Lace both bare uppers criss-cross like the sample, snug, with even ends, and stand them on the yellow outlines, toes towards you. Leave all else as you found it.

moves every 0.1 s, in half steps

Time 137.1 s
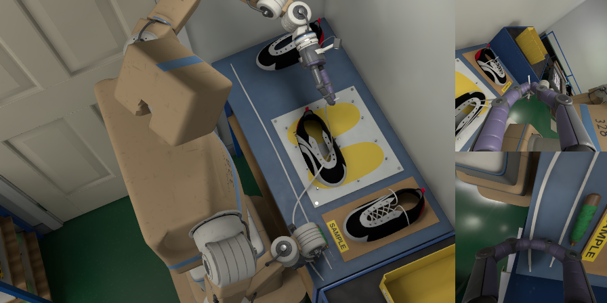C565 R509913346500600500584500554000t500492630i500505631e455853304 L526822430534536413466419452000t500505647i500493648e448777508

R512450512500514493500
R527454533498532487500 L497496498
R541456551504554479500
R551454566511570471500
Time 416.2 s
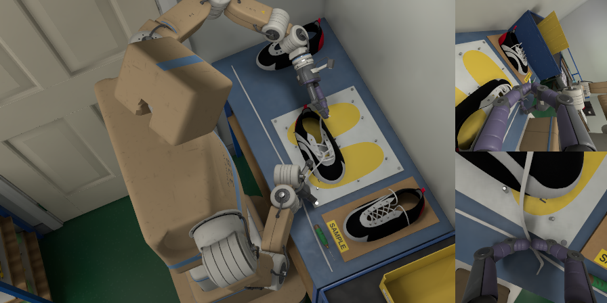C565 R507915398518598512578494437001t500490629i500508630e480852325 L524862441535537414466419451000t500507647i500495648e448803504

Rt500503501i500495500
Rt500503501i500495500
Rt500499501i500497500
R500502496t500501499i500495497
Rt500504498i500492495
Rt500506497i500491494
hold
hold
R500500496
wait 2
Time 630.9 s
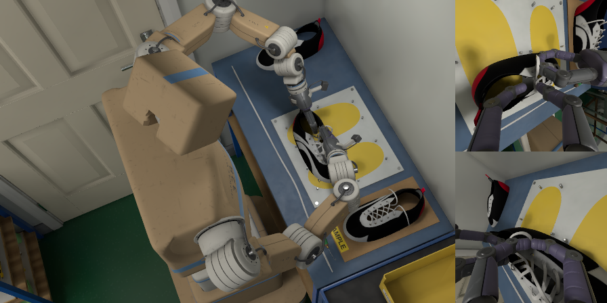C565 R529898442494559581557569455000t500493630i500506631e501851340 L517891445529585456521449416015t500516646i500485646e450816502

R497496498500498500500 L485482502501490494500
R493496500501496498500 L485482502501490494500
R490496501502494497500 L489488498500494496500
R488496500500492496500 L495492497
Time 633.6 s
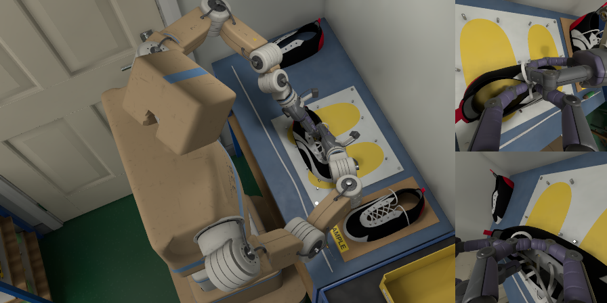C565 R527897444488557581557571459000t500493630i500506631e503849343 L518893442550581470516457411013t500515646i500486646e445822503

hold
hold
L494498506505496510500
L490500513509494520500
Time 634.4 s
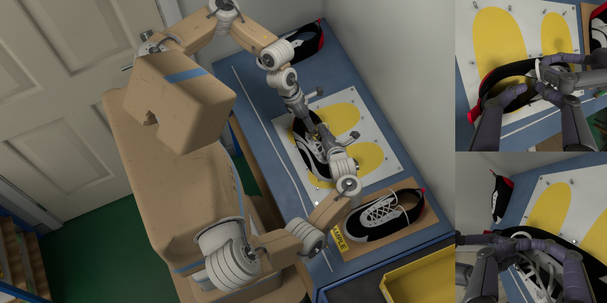C565 R527897444488557581557571459000t500493630i500506631e503849343 L516895446536590475523465409013t500515646i500486646e452818500

L504520500493510503500
L504516498492504502500
L505510491492496502500
L504506486493488503500
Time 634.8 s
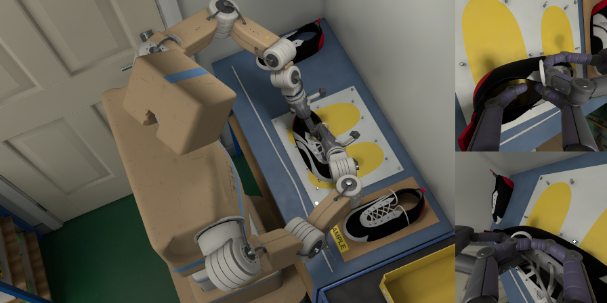C565 R527897444488557581557571459000t500493630i500506631e503849343 L517899446534589469523460411013t500515646i500486646e452820499

L501502487496490502500
L500500493497494501500
hold
hold
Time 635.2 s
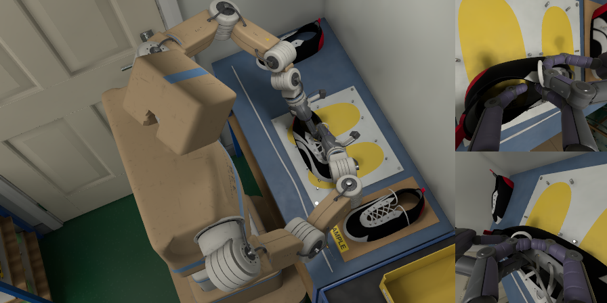C565 R527897444488557581557571459000t500493630i500506631e503849343 L517900444535588469527459413013t500515646i500486646e452821499

hold
L497492493515492507500
L497486489527482514500
L499482486529480513500
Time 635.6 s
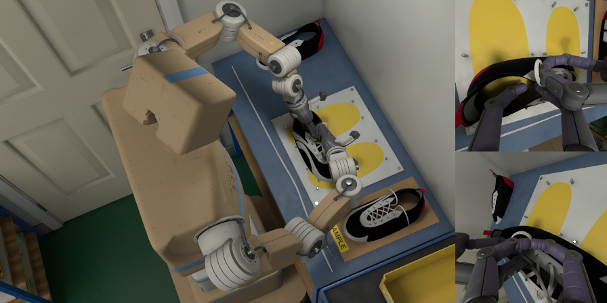C565 R527897444488557581557571459000t500493630i500506631e503849343 L517899444532592478534467412013t500515646i500486646e457820495

L500486488526484511500
L499490495517490506500
hold
hold
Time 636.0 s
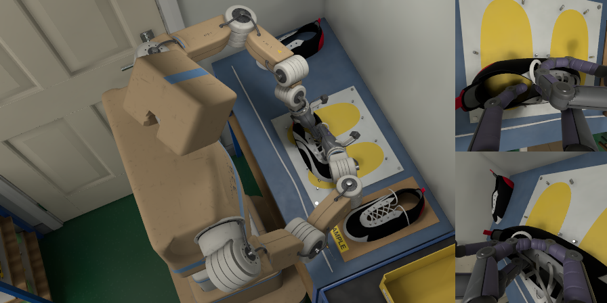C565 R527897444488557581557571459000t500493630i500506631e503849343 L517897443529595493542480411013t500515646i500486646e464817489

hold
hold
L501498494492508498500
L504500490486516496500
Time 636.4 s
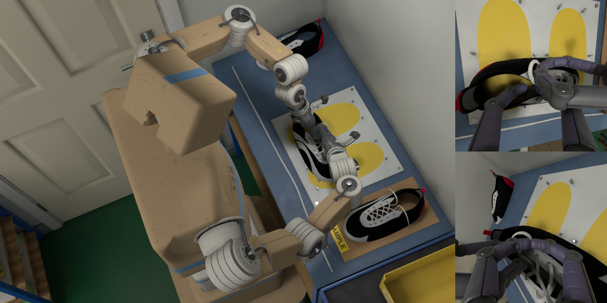C565 R527897444488557581557571459000t500493630i500506631e503849343 L518897443530595488539477411013t500515646i500486646e464817490

L505504491488512497500
L504508493491506499500
L501510494496498500500
L501512498497496501500
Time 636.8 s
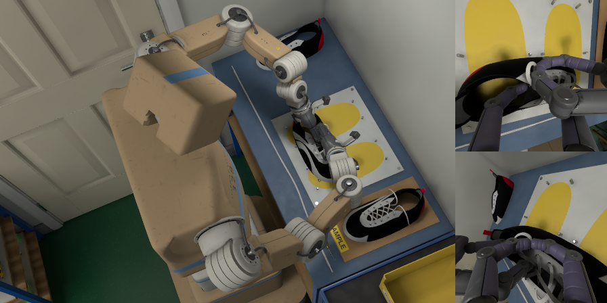C565 R527897444488557581557571459000t500493630i500506631e503849343 L518900442530594482536472411012t500515646i500486646e461819491

L498508499499496502500
L498504499
L499500497500498500500t500501500
hold
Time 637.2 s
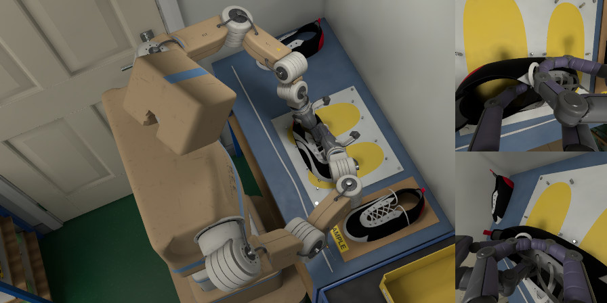C565 R527897444488557581557571459000t500493630i500506631e503849343 L519901442529594482538472412012t500515646i500486646e461820491

hold
hold
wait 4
Lt500495500i500505500
hold
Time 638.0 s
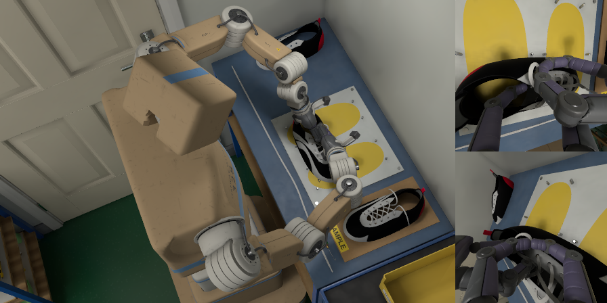C565 R527897444488557581557571459000t500493630i500506631e503849343 L519901442529594482538472412011t500514646i500486647e461820491

Lt500495500i500505500
Lt500495500i500505500
Lt500495500i500505500
Lt500495500i500505500
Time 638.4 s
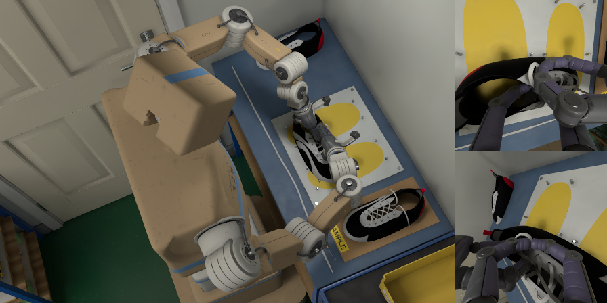C565 R527897444488557581557571459000t500493630i500506631e503849343 L519901442529594482538472412001t500508647i500491647e461820491

Lt500494499i500506499
Lt500493499i500507499
Lt500495498i500506498
Lt500491496i500512495
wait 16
R499496497i500492496
R501496498t500500498i500498497
R504494498t500496499i500504499
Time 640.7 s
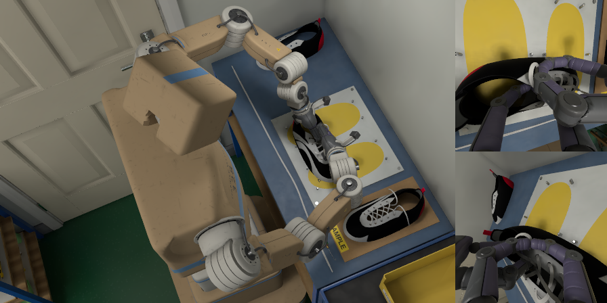C565 R527898444488557581557571459000t500492630i500506630e503849343 L519901442529594482538472412000t500508648i500491648e461820491

R507492497t500494500i500507500
R508488491t500494501i500508501 Li500513495
R508484484t500497501i500505501 Lt500490496
R509476473500500493500t500499500i500502500
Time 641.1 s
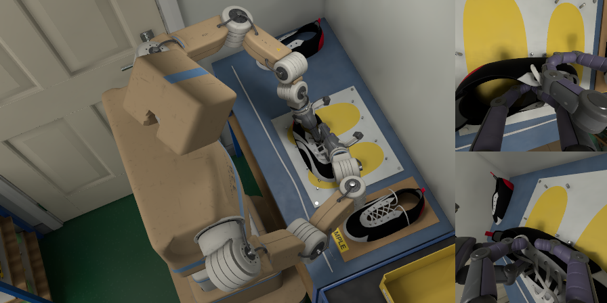C565 R529895442488557581557571459010t500486630i500513631e504848342 L519901442529594482538472412000t500508648i500491648e461820491

R512472465502500485500 Li500514494
R513474456502502473500
R511480451503502464500t500494500i500506500
R505494442501502452500t500488500i500512500 Lt500489495
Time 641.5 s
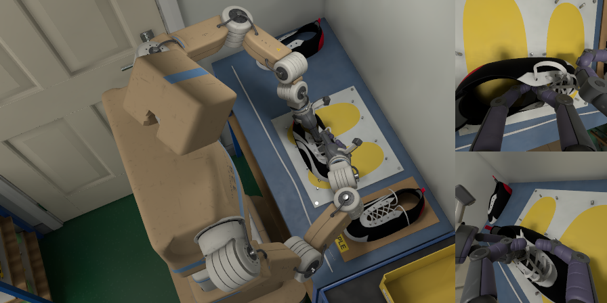C565 R532891433501558582571557459016t500483630i500516630e501855332 L519901442529594482538472412000t500508648i500491648e461820491

R497510435502502443500 Li500515493
R491526434505502435500
R488534436505502435500
R489536449505504447500 Li500516493
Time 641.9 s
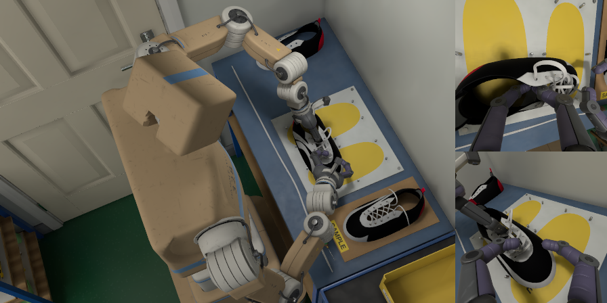C565 R531897420526551582588522458034t500474630i500525630e487863314 L519901442529594482538472412000t500508648i500491648e461820491

R494532468503504464500 Lt500488495
R498526492503502480500
R500518512
R501510514 Li500517492
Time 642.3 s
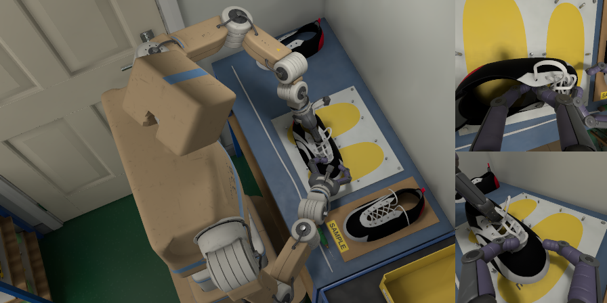C565 R531902419533546582590512458034t500474630i500525630e482864311 L519901442529594482538472412000t500507648i500491648e461820491

Lt500488494
R497498501
Lt500487494i500518492
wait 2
Li500518491
R497498501 Li500519491
Lt500486494
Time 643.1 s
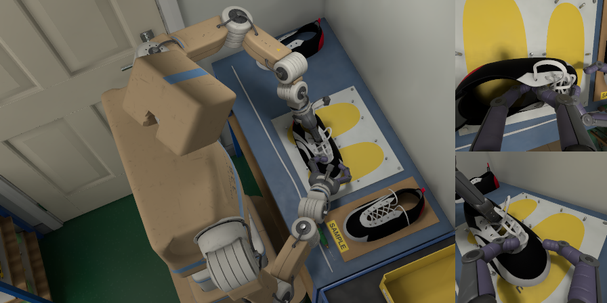C565 R531902420533546582590512457034t500475630i500525630e482864312 L519901442529594482538472412000t500507648i500492648e461820491

hold
Rt500499501 Li500520491
Lt500486493
hold
R498500499
hold
R498500499
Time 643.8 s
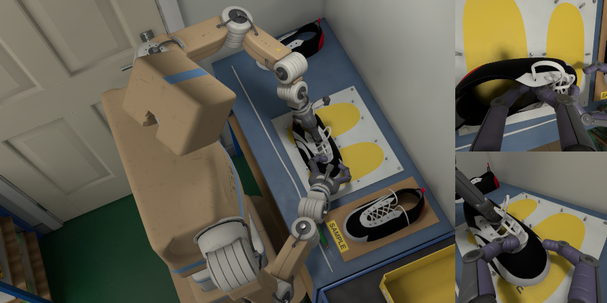C565 R531902420533546582590512458034t500474630i500525630e482864312 L519901442529594482538472412000t500507648i500492648e461820491

hold
hold
L495496504498502499500
R498500499 L494496510497506498500
L491494515495510497500
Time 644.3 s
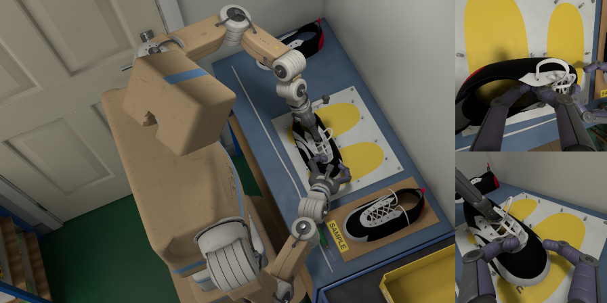C565 R531902420533546582590512458034t500474630i500525630e482864312 L518901443530593480535470411000t500507648i500492648e460820492

L490492517492510498500
L489488514494508499500
L491486511496506500500
L495480501500500504500
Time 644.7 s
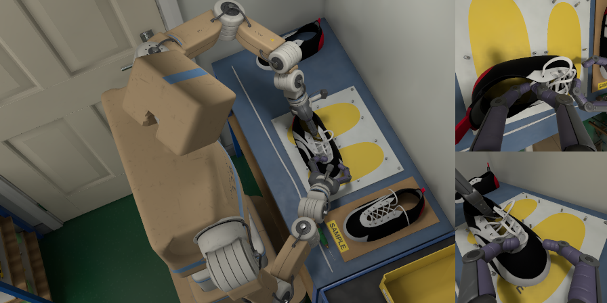C565 R531902420533546582590512458034t500474630i500525630e482864312 L516899446529592475531466411000t500507648i500492648e456819496

L497476493503494507500
L500470488504494509500
L502466489503496511500
L505462489501502514500
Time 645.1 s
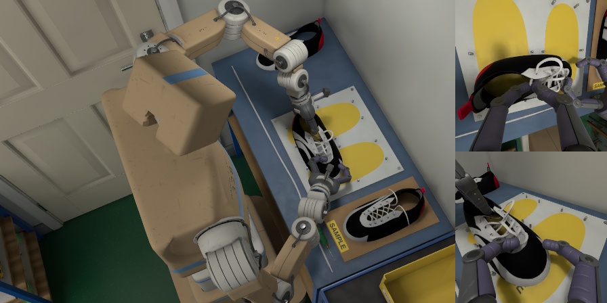C565 R531902420533546582590512458034t500474630i500525630e482864312 L517893444523595478536470411000t500507648i500492648e460815494

L506460490497506517500
L508460486482508510500
R498500499 L509464485465508500500
L510470480443504486500
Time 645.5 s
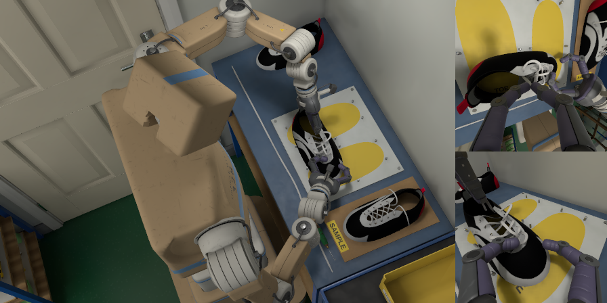C565 R531902420533546583590513458034t500474630i500525630e482864312 L518886441517591461532458415000t500507648i500492648e462812494

L514476478427500477500
Rt500501500 L515480479422498471500
L515484483431496472500
L509490489454496479500
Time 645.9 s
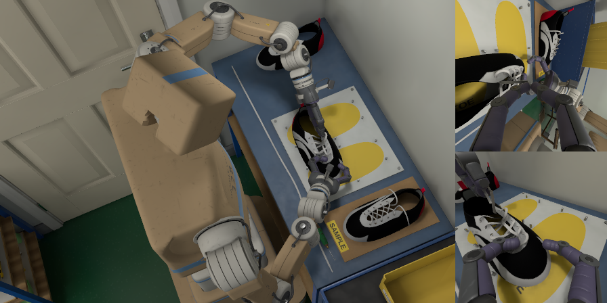C565 R531902420533546582590512458033t500475630i500525630e482864312 L522882436531557424523418447000t500507648i500492648e449823500

L504496493478498489500
Rt500499500
hold
hold
hold
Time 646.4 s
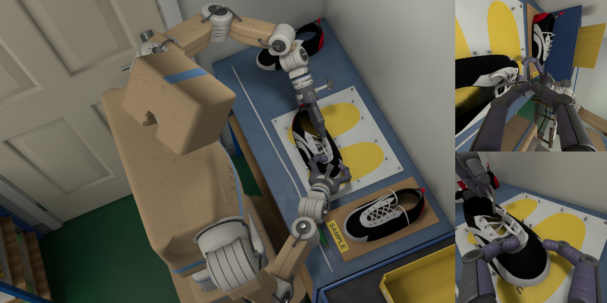C565 R531902420533546582590512458034t500475629i500525630e482864312 L522881436533552421521415452000t500507648i500492648e447826500

L502486485
Rt500499501 L504476474501500498500
L502480478
L499490490
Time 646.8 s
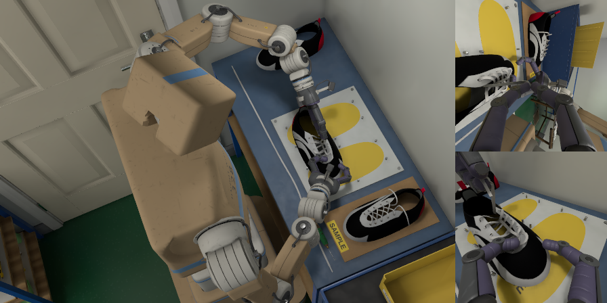C565 R531902420533546582590512457034t500474630i500525630e482864312 L523879432533552421520415452000t500507648i500492648e447825499

R498502499
R498500499
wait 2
Rt500499501 L499496497
L500494496
L500492493
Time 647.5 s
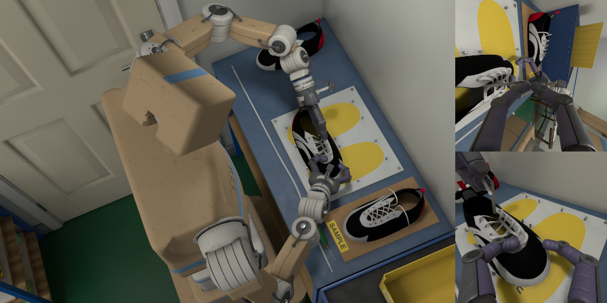C565 R531902420533546582590512457034t500474630i500525630e482864312 L523878432533552421520415452000t500507648i500492648e447825499

L500490493
Rt500499502 L500488493
L500488493
L501488491
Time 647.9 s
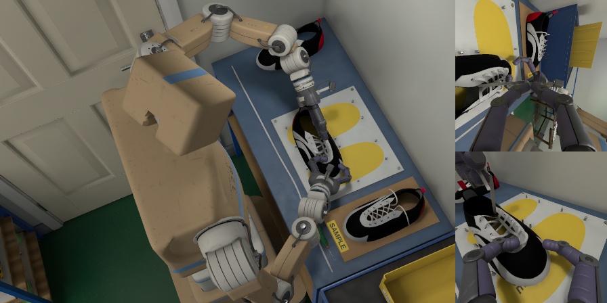C565 R531902420533546582590512458034t500475630i500525630e482864312 L523876431533552421520415452000t500507648i500492648e448825499

L501488491
Rt500499501 L500490493
L500490493
L500488493
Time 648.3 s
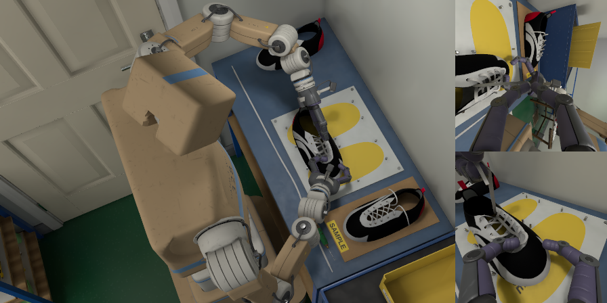C565 R531902420533546582590512458034t500475630i500525630e482864312 L524875430533552421520415452000t500507648i500492648e448825499

L498498499
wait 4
Rt500499500
hold
L497500501
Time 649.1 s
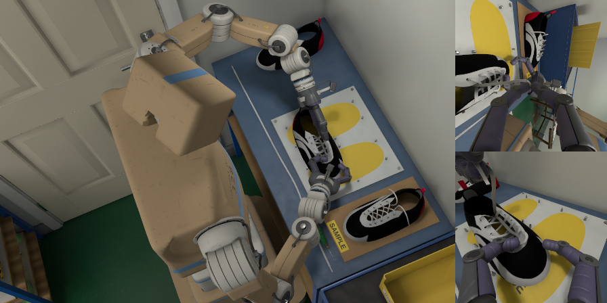C565 R531902420533546582590512457034t500475630i500525630e482864312 L524875430533552421520415452000t500507648i500492648e448825499

L497502501
hold
L498498499
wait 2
L499496497
L499492495
